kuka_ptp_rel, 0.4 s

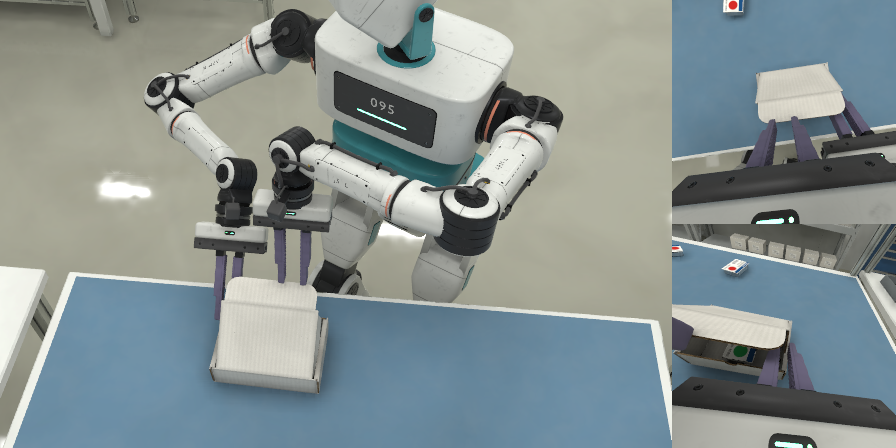R joints 45 50 -62 128 -153 63 47, 515 -115 84, 70 32 -63, 44 -90 3, 14. L joints 105 5 -93 100 88 -94 118, 422 -21 163, 28 12 -95, 41 -91 0, 28. Torso joints 326. Base. Camera 994 422 1270, -51 -32 -80, -52 86 -1

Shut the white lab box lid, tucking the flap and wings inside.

R: PTP_REL {A1 0.51, A2 0.04, A3 0.25, A4 0.70, A5 1.01, A6 1.59, A7 0.35}
R: GRIP(14.0)
L: PTP_REL {A1 -0.04, A2 0.07, A3 -0.03, A4 0.00, A5 -0.05, A6 0.03, A7 -0.07}
